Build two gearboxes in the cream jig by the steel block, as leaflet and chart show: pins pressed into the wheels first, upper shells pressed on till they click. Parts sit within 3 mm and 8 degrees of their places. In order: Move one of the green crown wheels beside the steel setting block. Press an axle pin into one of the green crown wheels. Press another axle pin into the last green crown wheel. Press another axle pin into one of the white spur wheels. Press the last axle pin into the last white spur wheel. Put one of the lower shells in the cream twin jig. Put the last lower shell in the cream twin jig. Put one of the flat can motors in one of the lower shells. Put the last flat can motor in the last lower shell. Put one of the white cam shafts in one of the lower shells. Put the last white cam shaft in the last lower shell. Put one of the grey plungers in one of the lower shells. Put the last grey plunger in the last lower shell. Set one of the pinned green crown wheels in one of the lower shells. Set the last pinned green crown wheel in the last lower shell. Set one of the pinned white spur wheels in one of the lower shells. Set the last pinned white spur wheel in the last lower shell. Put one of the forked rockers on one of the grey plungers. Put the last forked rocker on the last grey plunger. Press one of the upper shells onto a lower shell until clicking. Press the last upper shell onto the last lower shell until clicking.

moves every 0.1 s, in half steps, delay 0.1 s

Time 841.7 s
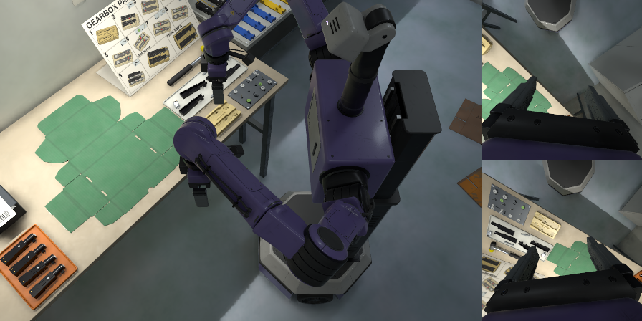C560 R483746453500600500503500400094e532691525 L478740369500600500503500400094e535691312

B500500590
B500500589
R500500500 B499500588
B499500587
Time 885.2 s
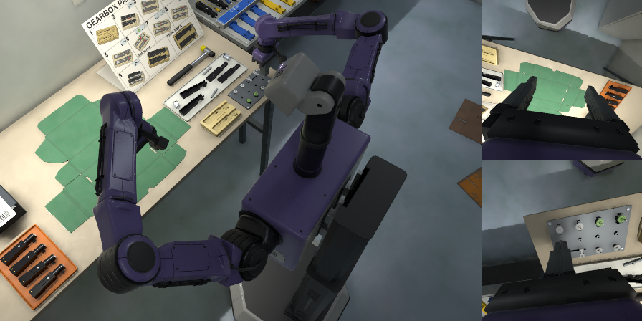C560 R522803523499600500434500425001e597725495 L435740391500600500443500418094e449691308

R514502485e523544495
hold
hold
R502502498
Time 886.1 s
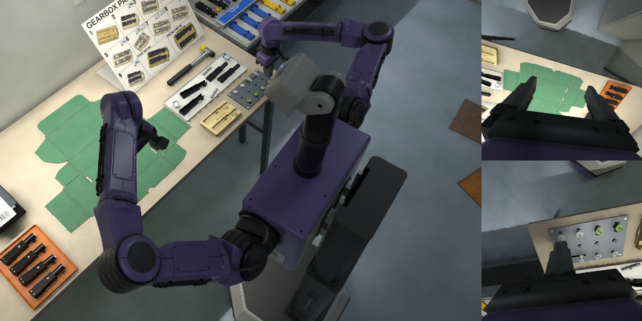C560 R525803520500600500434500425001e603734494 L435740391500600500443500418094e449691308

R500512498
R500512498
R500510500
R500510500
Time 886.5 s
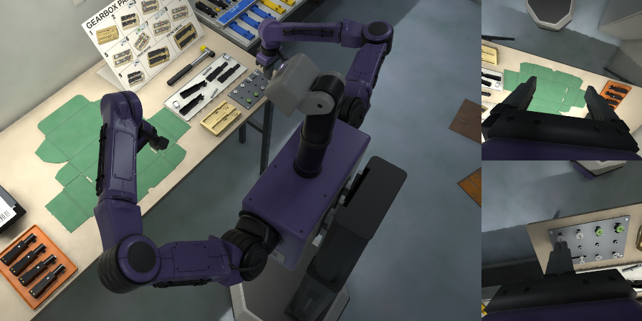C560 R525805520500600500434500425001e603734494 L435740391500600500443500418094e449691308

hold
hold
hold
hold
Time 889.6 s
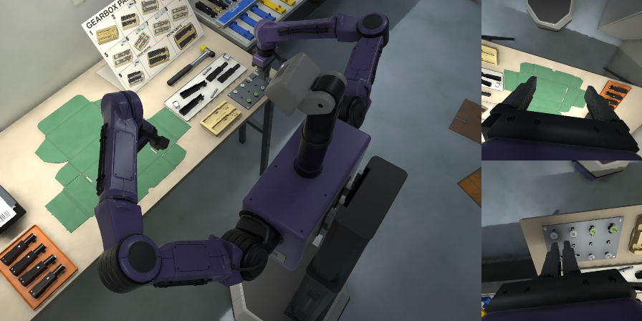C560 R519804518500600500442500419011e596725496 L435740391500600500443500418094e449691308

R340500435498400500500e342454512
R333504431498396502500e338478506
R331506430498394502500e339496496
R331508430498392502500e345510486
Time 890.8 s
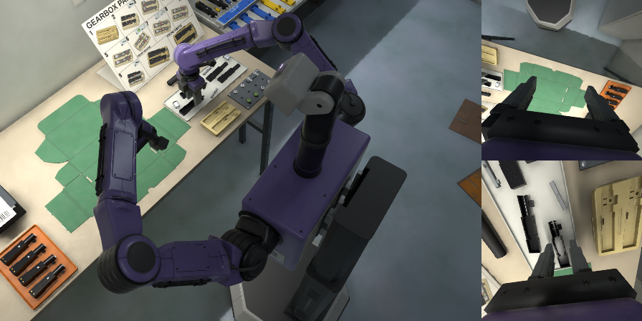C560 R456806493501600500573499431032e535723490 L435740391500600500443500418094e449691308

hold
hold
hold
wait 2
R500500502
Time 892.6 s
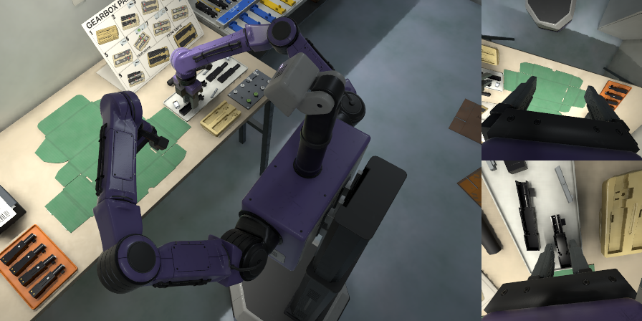C560 R454810493500600500575500434032e532726489 L435740391500600500443500418094e449691308

hold
R500500500500500500468
R500500500
hold
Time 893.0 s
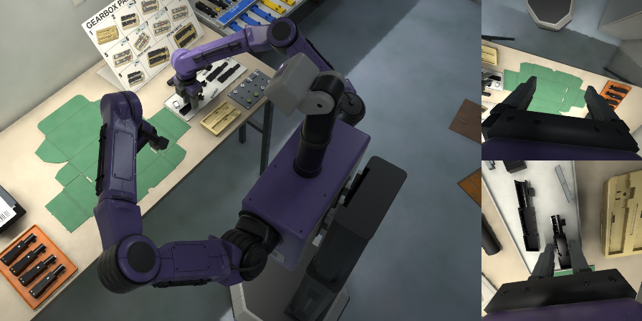C560 R454811493500600500575500434032e532726489 L435740391500600500443500418094e449691308

hold
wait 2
R500494500
R504484498
R526472487e531482514
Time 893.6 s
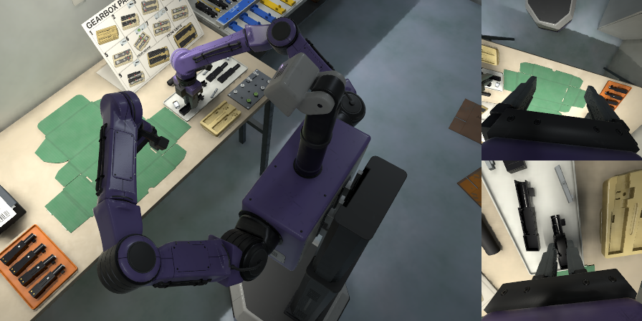C560 R454810493500600500575500434022e532726489 L435740391500600500443500418094e449691308

R552464472
R588466454
R612474440
R612486440e592466527
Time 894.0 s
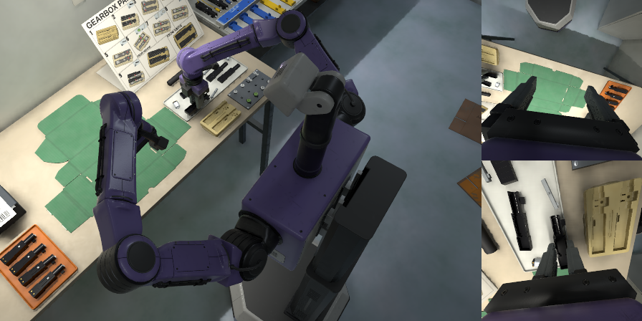C560 R462806488499600501575501433022e539722492 L435740391500600500443500418094e449691308

R594496448
R562506465
R532510482
hold
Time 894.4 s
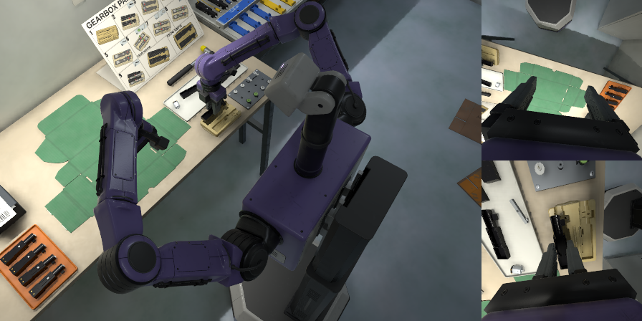C560 R476805481500600500575501433022e551717496 L435740391500600500443500418094e449691308

R504506498
hold
hold
hold
hold
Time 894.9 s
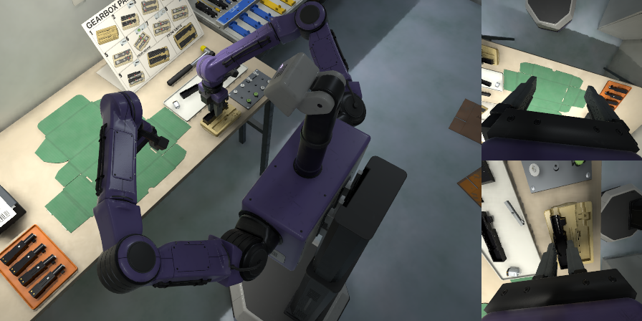C560 R477806481500600500575500434022e552717496 L435740391500600500443500418094e449691308

R500502498
R500506498
R500508498
R500510500
R500510500
R500508500
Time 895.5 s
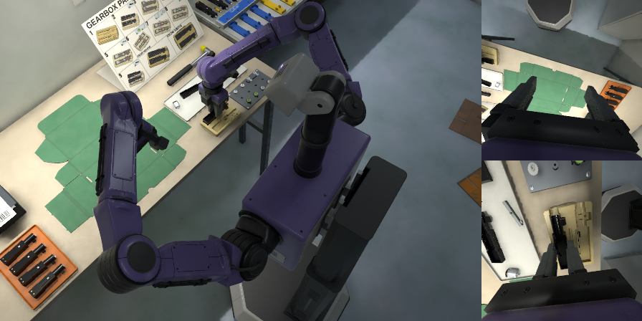C560 R477807480500600500575500434022e552718496 L435740391500600500443500418094e449691308

hold
hold
hold
R500506500
R500510500
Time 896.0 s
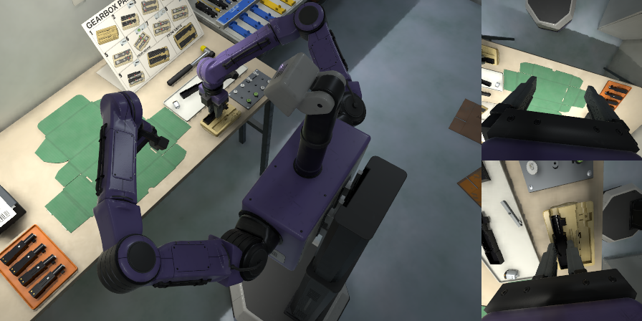C560 R477808480500600500575500434022e551718496 L435740391500600500443500418094e449691308

R500510500
hold
hold
hold
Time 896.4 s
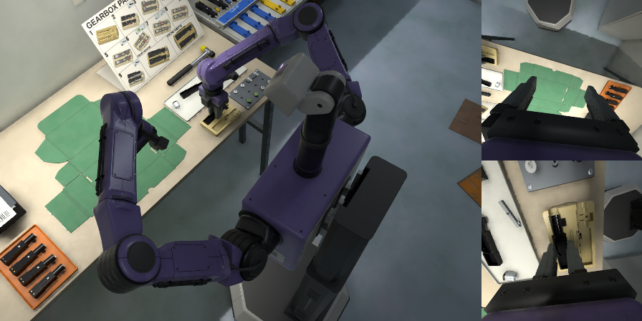C560 R477809480500600500575500433022e551718496 L435740391500600500443500418094e449691308

hold
R500500500500500500510
R500500500500500500506
hold
hold
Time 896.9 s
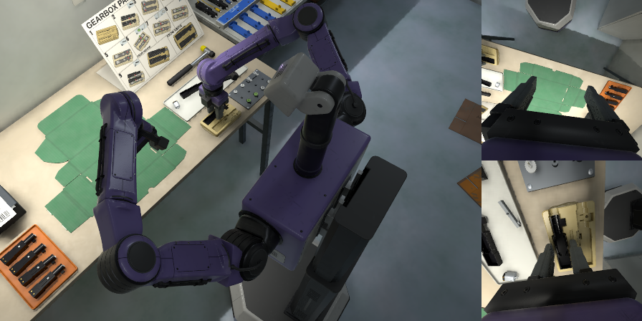C560 R477809480500600500575500434028e551718496 L435740391500600500443500418094e449691308

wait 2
R500492500
R498484504
R485476522500504500500
R468472547500508500504
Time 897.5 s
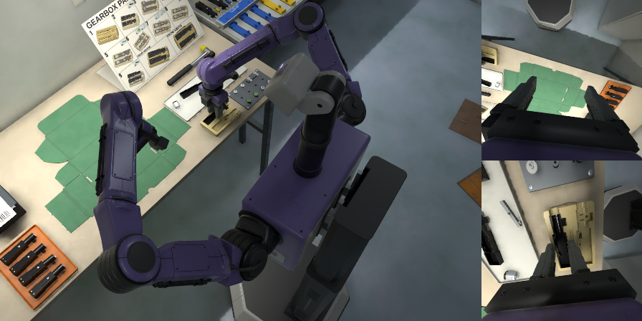C560 R476808481500600500575500434028e551718496 L435740391500600500443500418094e449691308

R444476582500514500500e470514495
R423484612500518500500
R413494627500520500500
R413502627500520500500
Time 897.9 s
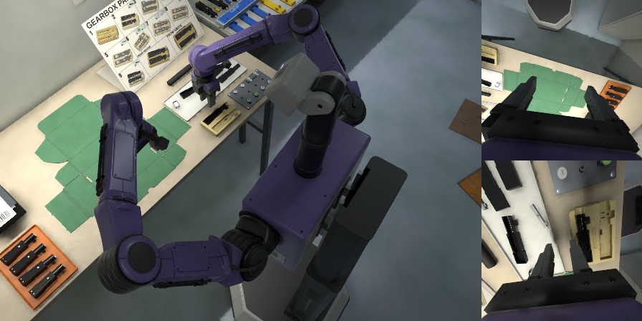C560 R468805493501600500570500428032e547719495 L435740391500600500443500418094e449691308

R427510606500518502500
R446514580502516502500
R466512548502512502500
R483506526
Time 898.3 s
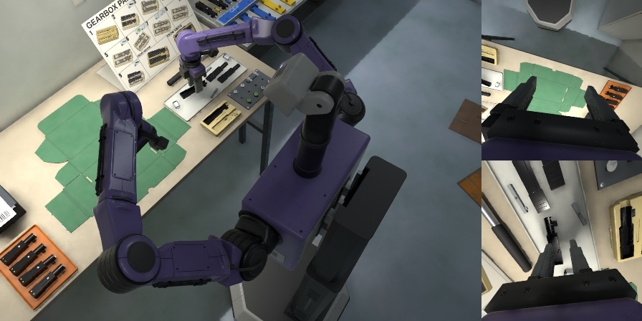C560 R457806509501600499563499422032e536725491 L435740391500600500443500418094e449691308

hold
hold
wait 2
R496510500
R490520497
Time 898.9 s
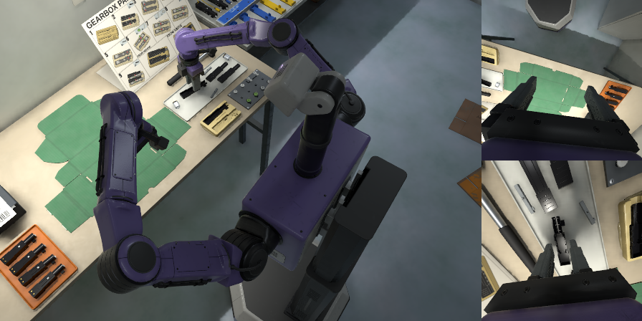C560 R456807511500600500561500421032e533727490 L435740391500600500443500418094e449691308

R490524497
R492520497
R496514498
R500510500
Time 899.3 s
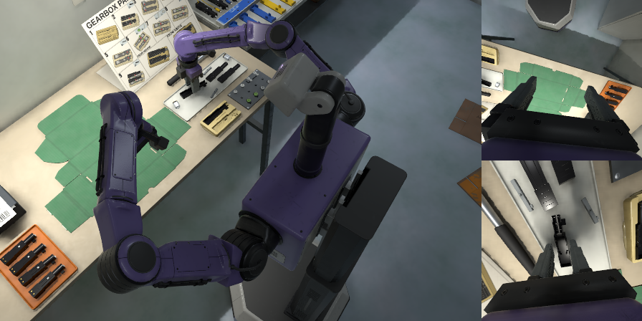C560 R454810511500600500561500421032e531729489 L435740391500600500443500418094e449691308

R500506500
hold
hold
hold
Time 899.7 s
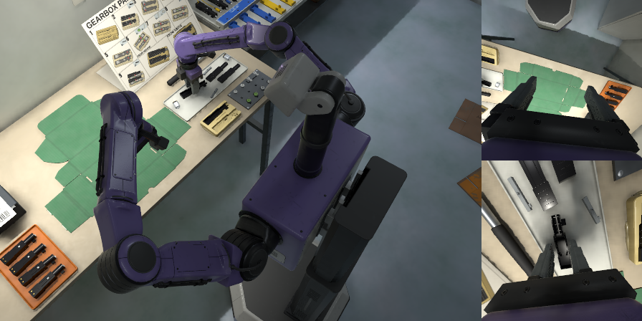C560 R454811511500600500561500421032e531730489 L435740391500600500443500418094e449691308

R500500500500500500468
hold
hold
hold
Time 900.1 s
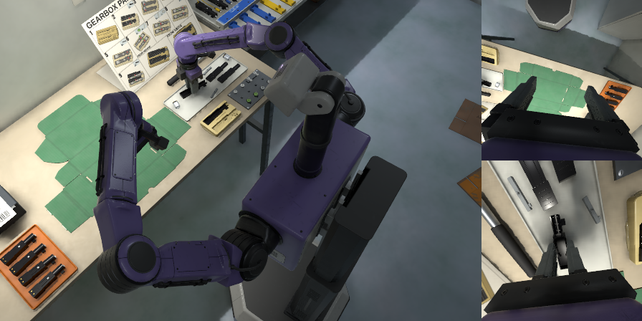C560 R454811511500600500561500421023e531730489 L435740391500600500443500418094e449691308

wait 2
R502492500
R504484496e511494505
R516474480500498500500e527480513
R533470457500494500500e546464519
R559472426500490500500e567450526
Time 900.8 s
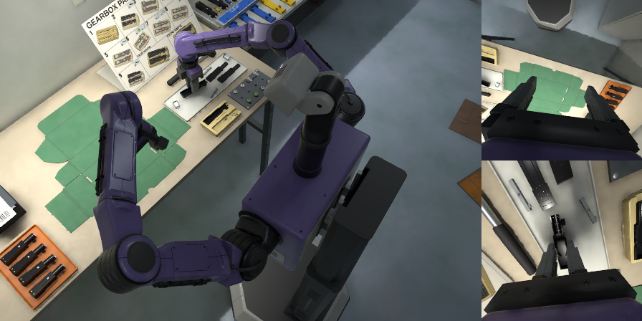C560 R455809509500600500561500421023e532729490 L435740391500600500443500418094e449691308

R582478401500486500500e583446528
R598484378500484500500e592450527
R606488369498482498500e590454520
R604492369498482498500e579466515
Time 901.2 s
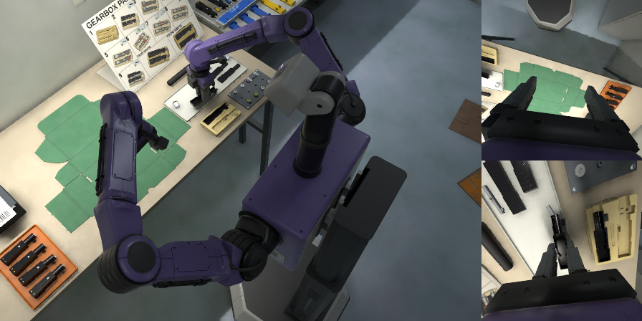C560 R467805495499600501567502425023e544721494 L435740391500600500443500418094e449691308

R596496380498482498500
R580502400498484498500
R563506425498486498500
R540510452
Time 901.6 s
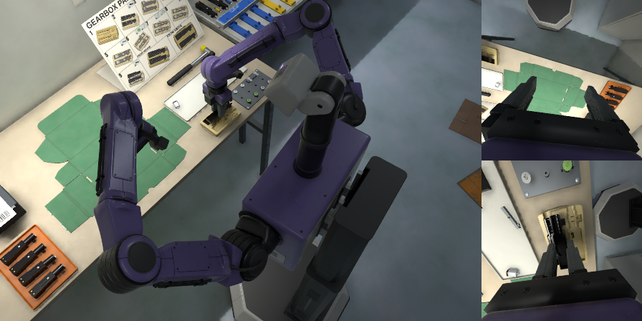C560 R481804477499600501573501432023e555716496 L435740391500600500443500418094e449691308

R521512474
hold
hold
hold
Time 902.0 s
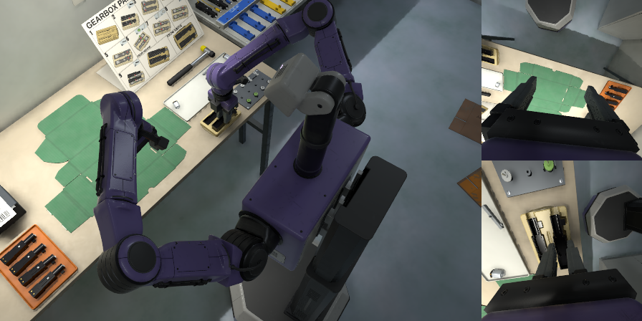C560 R485806473500600500575500434023e557715496 L435740391500600500443500418094e449691308

hold
R500502500
hold
R500506500
R500508500
R500510500
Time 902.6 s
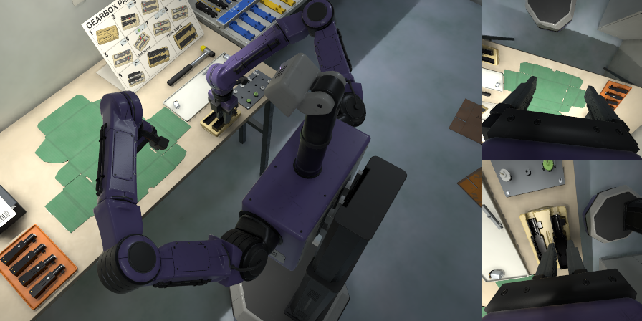C560 R485806473500600500575500434023e557715496 L435740391500600500443500418094e449691308

R500510500
hold
R500504500
hold
